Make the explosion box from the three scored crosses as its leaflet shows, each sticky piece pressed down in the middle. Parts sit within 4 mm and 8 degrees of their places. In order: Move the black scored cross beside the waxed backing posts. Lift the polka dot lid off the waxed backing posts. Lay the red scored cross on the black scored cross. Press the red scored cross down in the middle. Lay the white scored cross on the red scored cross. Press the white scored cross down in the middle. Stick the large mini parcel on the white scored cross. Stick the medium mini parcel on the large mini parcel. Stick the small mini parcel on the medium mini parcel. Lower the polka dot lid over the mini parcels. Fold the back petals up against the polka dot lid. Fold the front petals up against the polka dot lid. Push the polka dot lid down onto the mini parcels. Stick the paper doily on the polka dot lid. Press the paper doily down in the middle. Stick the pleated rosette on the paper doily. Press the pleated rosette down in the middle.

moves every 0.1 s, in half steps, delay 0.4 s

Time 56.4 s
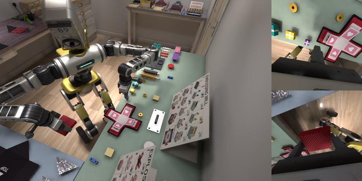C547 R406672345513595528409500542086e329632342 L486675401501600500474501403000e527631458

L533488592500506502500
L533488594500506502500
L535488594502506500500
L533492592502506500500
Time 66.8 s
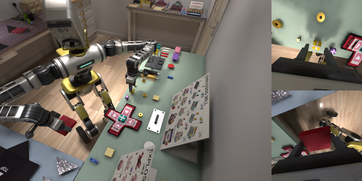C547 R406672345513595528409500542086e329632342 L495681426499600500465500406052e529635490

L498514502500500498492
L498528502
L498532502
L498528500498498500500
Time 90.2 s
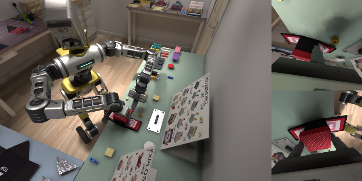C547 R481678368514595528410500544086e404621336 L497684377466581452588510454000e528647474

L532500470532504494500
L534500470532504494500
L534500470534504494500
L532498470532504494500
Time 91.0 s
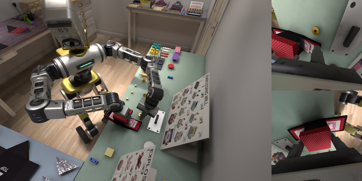C547 R481678368514595528410500544086e404621336 L510684364471596500586526456000e517637435

L507500497
L505500497502500498500
hold
hold
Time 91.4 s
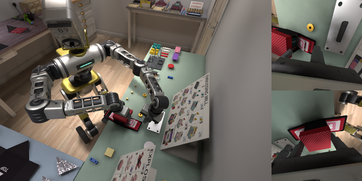C547 R481678368514595528410500544086e404621336 L514684360472595512586530459000e505633421

hold
hold
hold
L498520498
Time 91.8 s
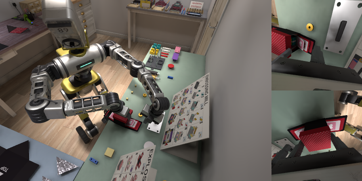C547 R481678368514595528410500544086e404621336 L515684360473595514586530459000e502633420

R502500500 L498538498
L496542499502502502500
L496536501501502504500
L494526501501500504500
L496518501501500504500
L494508501503500505500
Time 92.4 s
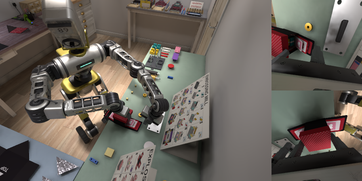C547 R482678368514595528410500544086e404621336 L514689360473595514586530459000e501636419

L493502503503500505500
L493500505501500504500
L495500503501500504500
L498500502
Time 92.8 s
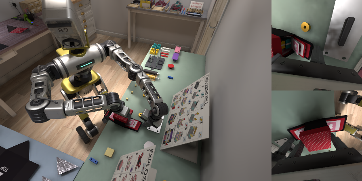C547 R482678368514595528410500544086e404621336 L513694360470594515585534459000e497638416

L496496499
L500490500496498501500
L498484502491498504500
L495478503484496509500
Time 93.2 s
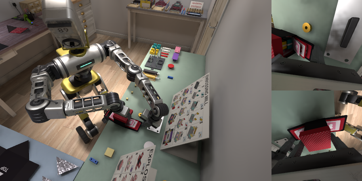C547 R482678368514595528410500544086e404621336 L512694361466593516583537460000e495638415

L489472504479496514500
L484468507475494516500
R500498500498500500500 L480466510473494515500
R500496500494500491500 L475468512473494515500
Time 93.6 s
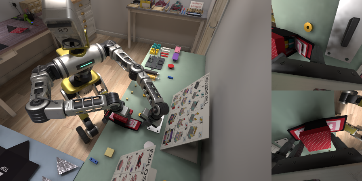C547 R482678368514595528410500544086e404621336 L512691361465593512583537459000e506638423

R498492500491500482500 L473472511475496516500
R498490500488500475500 L471478513475496514500
R498490500488500475500 L469484512475494514500
R498490502488500475500 L468492516477494512500
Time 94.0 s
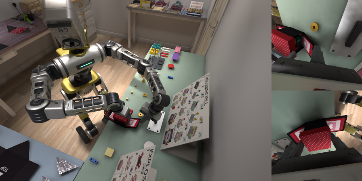C547 R482678368516595526410503544086e403621335 L508684363454588490581538455000e518641439

R496492501490500478500 L466498516479496512500
R498494502494500487500 L469508514480496510500
L473520513482496509500
L480524510487496506500
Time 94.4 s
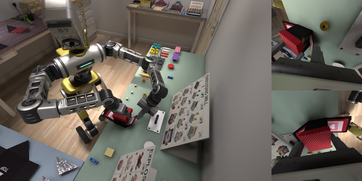C547 R481676368531593519412520543086e395619333 L502680365447581475579537452000e524646452

L487522506489498504500
L493514503
L496508501496500501500
hold
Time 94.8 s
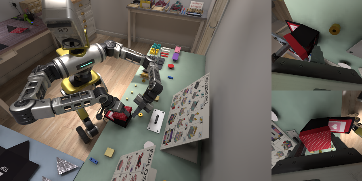C547 R481675368539591516414529542086e393619332 L496683368443573462579535449000e525652462

hold
hold
R500508500505500515500
R502514498513500529500
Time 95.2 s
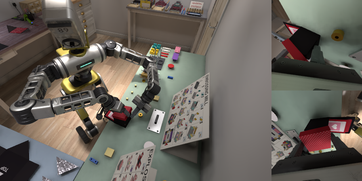C547 R481675368539591516414529542086e393619332 L494685369442570458578534448000e525654464

R506514499518500534500
R504510499516500532500 L504500503
R502508500510500520500 L522494510
R500506500502500509500 L539492522500500500500
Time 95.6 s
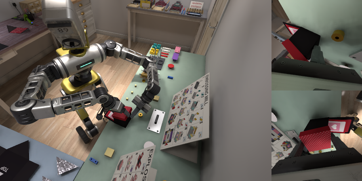C547 R481676368532593519412521543086e397620333 L494685369442570458578534448000e525654464

R498504502500500502500 L527498540504498489500
R496502501 L499504557509496475500
R494502501 L480506572510496467500
R496502501 L475508577511496465500
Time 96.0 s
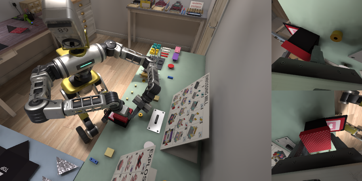C547 R481678368514595528410500544086e404621336 L497685370442570458579533448000e526654466

L473508578511494463500
L470506574513494464500
L462504562513496466500e504472509
L453502544513496466500
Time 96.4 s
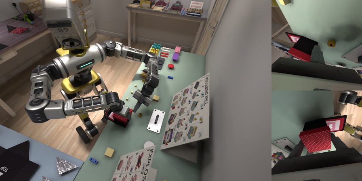C547 R481678368514595528410500544086e403621335 L497686383458582461585521452000e528649477

L437498519513496464500
R500500500 L422496495513496464500
L410494479511494463500
L408492472511494465500
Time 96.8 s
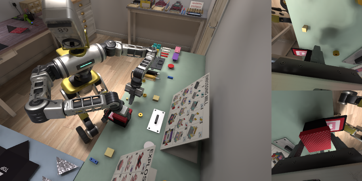C547 R481678368514595528410500544086e403622335 L490687398483593468590502456000e529643480

L406490470511494465500e425456327
Re502500500 L410490471510496467500e405426345
L429492476509496475500e411422389
L454496485505498483500e435442435
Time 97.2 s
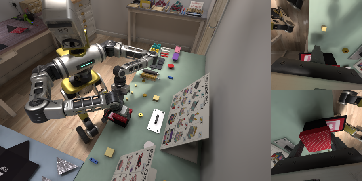C547 R481678368514595528410500544086e403622335 L473686396510596475589481459000e523640448

L473498491504500491500e462464466
L485498495e477478483
Le493486497
L498500500500500500500
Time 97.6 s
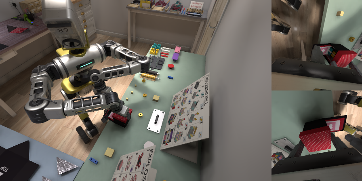C547 R481678368514595528410500544086e403622335 L456684391531593483585464460000e506626423

hold
L498500500
hold
hold
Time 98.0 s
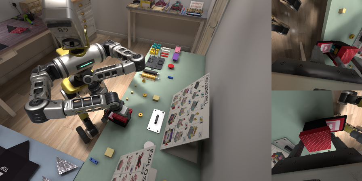C547 R481678368514595528410500544086e403621335 L453684390534593484583462459000e503622421

hold
R498500502 L498524500
R495500503 L496546497
R496500501 L497548495
L501538496
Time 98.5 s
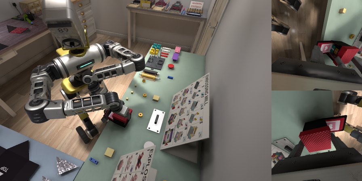C547 R481678368514595528410500544086e403621335 L453684390534593484583462459000e502622421

L504528499
L504518499
L507508497
L507504497
